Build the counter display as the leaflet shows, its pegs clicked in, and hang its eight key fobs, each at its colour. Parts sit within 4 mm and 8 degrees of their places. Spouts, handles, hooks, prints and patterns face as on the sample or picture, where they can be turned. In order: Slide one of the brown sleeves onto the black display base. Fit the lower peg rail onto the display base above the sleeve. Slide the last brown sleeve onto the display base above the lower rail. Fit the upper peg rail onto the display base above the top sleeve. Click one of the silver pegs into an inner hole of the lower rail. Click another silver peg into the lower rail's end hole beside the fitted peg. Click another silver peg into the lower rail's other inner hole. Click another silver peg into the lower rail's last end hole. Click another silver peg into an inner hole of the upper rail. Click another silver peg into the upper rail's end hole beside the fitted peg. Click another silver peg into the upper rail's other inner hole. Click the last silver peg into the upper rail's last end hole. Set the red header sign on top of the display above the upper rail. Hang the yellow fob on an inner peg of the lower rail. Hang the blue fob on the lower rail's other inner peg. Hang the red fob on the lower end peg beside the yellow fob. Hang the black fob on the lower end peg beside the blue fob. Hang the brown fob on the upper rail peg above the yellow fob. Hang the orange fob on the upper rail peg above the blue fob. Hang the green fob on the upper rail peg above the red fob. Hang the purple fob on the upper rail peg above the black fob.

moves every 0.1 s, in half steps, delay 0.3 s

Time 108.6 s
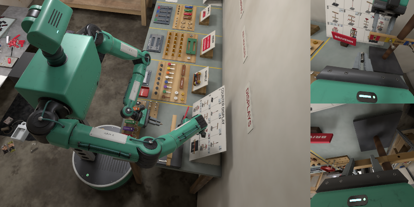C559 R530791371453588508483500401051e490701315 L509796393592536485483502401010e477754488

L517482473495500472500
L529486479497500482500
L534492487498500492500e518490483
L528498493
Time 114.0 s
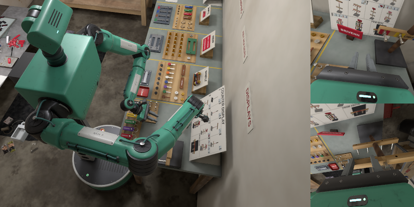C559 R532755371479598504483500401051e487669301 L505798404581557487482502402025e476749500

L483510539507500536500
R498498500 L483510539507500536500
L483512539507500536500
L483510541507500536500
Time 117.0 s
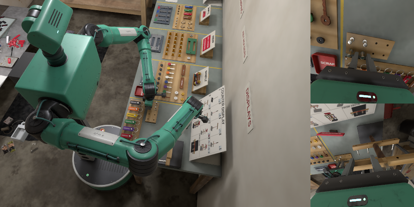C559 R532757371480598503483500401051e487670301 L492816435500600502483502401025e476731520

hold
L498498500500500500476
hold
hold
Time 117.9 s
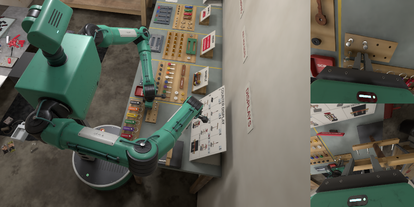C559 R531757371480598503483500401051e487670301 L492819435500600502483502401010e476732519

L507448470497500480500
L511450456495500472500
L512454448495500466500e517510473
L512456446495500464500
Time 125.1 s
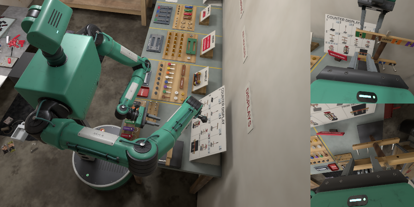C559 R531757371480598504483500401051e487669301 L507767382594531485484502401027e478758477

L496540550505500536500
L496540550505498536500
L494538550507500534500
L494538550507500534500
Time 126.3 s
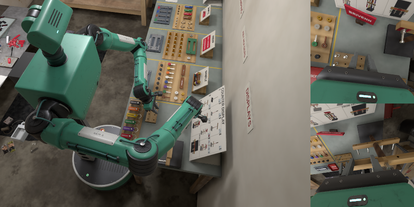C559 R531757371480598504483500401051e487669301 L504794416541591494483501401027e471746509

L491532546505500534500
L491528544505500530500
L493518532505500522500
L495510518502500514500
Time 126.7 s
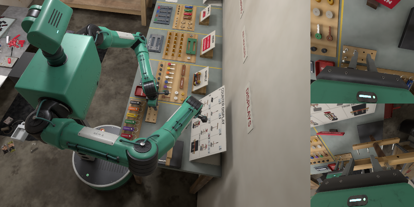C559 R531757371480598503483500401051e487669301 L503802427515599499483501401027e470741516

L496504508
L496500500502500502500
hold
L498498498
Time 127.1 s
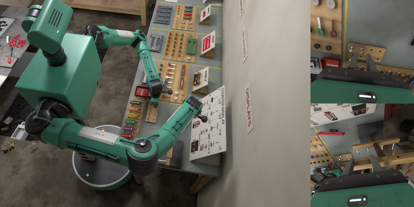C559 R531757371480598503483500401051e487669301 L502806433500600501483501401027e470739519

hold
hold
L498508498
L498520498
L498536498
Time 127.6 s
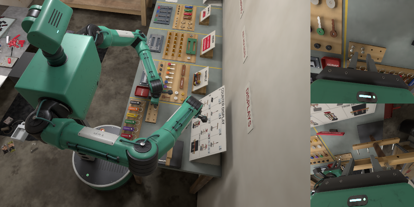C559 R531757371480598503483500401051e487669301 L502806433500600501483501401027e470739519

L498546498
L498542498
L498532498
L498518498
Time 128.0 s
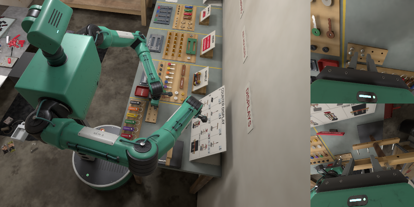C559 R531757371480598503483500401051e487669301 L502812433499600502483501401027e469740518

L498510498
hold
hold
L498498498498500500473
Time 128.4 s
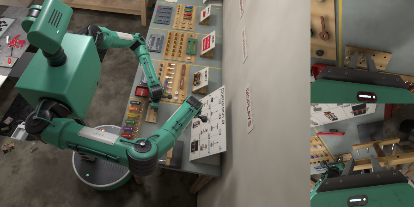C559 R531757371480598503483500401051e487669301 L502819433500600502483501401027e468743516

hold
hold
hold
L498494498
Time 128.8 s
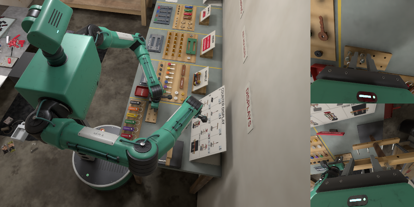C559 R531757371480598503483500401051e487669301 L502819433499600501483501401016e468743516

L498484500
L498472498500500498500
L502458488500500490500
L503448476497500480500
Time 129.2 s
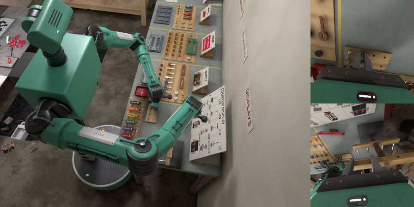C559 R531757371480598503483500401051e487669301 L502818433499600501483500401010e468743516

L505450466495500472500
L507456462495500466500
L507456458493500462500
L507456458493500462500
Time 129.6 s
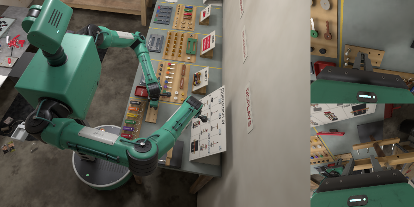C559 R531757371480598503483500401051e487669301 L503809430510599499483501401010e469741517

L507456458495500464500
L507454460495500464500
L505454460493500464500
L505454460493500462500
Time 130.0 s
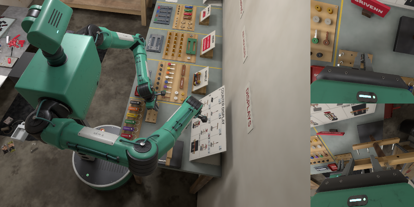C559 R531757371480598503483500401051e487669301 L505800421537593495483501401010e469744515

L505454458493500462500
L505452458493500464500
L505452460495500464500
L505452460495500462500
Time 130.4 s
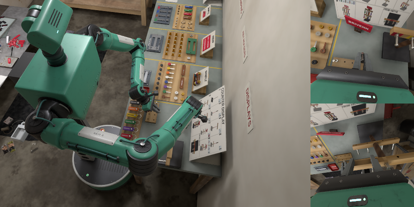C559 R531757371480598503483500401051e487669301 L507790412561578490483501401010e469748510

L503452460493500462500
L503450460493500464500
L503450460493500464500
L503450460495500462500
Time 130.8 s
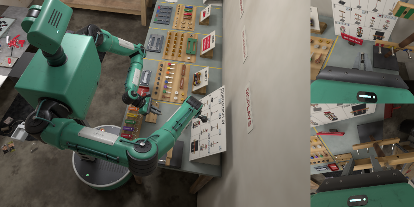C559 R531757371480598503483500401051e487669301 L508780403581558487483502401010e470753503

L501450460495500462500
L501450460493500464500
L501450462493500464500
L503452464495500466500
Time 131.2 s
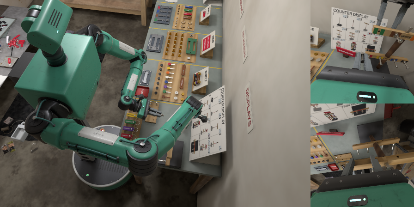C559 R531757371480598503483500401051e487669301 L509769394593533485483502401010e471756494

L515462468495500472500
L529474475497502482500
L534486485500502490500
L528494493
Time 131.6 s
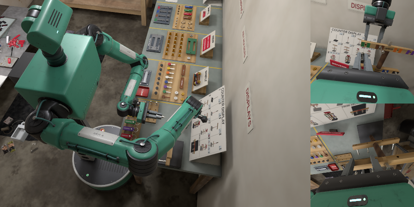C559 R531757371480598504483500401051e487669301 L511759385598507484484502401010e473758485

L514498498
hold
hold
R496498500502502500500 L502500498500498502500
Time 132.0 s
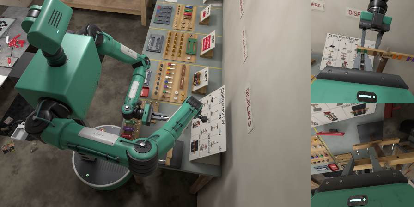C559 R531757371480598504483500401051e487669301 L518756382599500483483502401010e476757483

L508500498
L510498498
L508498500
R496498500 L508498500
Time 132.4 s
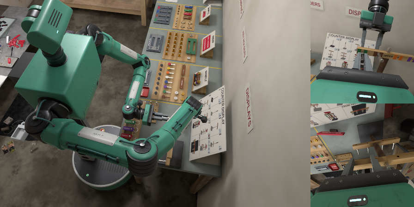C559 R531757371480598504482501402051e487669301 L518756382599501484484502401010e477757482

R494498500 L510498498
R490498502 L512498498
R488498502 L512498498
R486498502 L514496498500500500500
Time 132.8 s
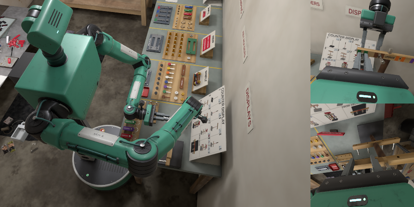C559 R531757371480598505482501402051e487669300 L521756382599501484484502401010e477756482

R482500503500498502500 L516496496
R478502505 L518496495
R476502505 L518496497
hold
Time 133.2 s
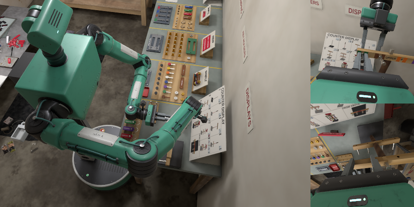C559 R531756371481598505481501402051e487669300 L522757382599502484484502401010e478756482

R476502505
R482502505 L512496498
R486502502 L506496500
R490502502 L500496500e508494498
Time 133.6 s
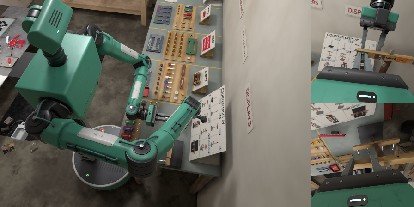C559 R531756371483598504481501402051e487668299 L523757382599502484484502401010e478756482

R494502500 L494496500
hold
L496498500
hold
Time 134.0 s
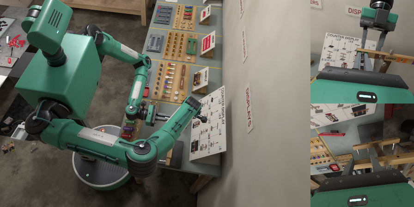C559 R531756371481598505482501402051e487669300 L523756382599502484484502401010e478756482

hold
R500484500 L498498500500500500514
R504470498e498486502 L494498500
R506456486e494476494 L480498503
R503452472e489478482 L466498507
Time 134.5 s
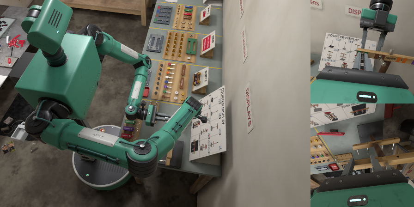C559 R531756371480598504482501402051e487669300 L522756382599502484484502401010e478756482

R496462448e481480463 L452502513500500504500
R490480426e474488447 L443510520502500510500
R485490410e468494437 L453522529503500518500
R485498406e466500437 L471530537505500526503
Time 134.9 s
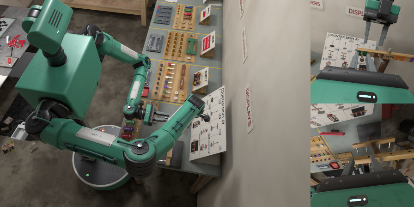C559 R532748368480598504482501402051e485664298 L519756382599502484484502401024e477757482

R485504414e466502443 L483538545505500530500
R486508428 L489540548505500534500
R486518448498500500500 L489542548507500536500
R485528466 L487540548507500534500
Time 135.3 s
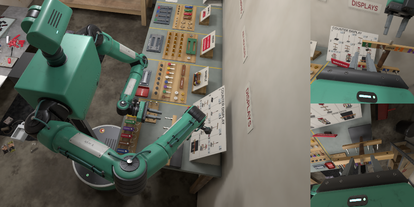C559 R530746349480598505482501402051e478662284 L509761389598515484484502401027e472758488

R488534484 L487540548505498534500
R490536496 L487542548505498536500
R492528502 L487540548507500536500
R494516502 L487540548507500536500
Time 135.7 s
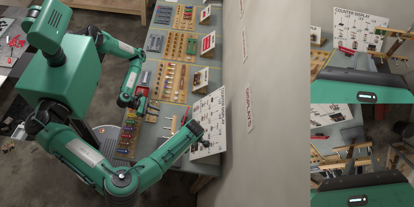C559 R527750337480598504482501402051e473664276 L507770399590541486483502401027e469756498

L485538548505500534500
R496500500 L483538549505500534500
L485538548507500536500
L485538546507500536500
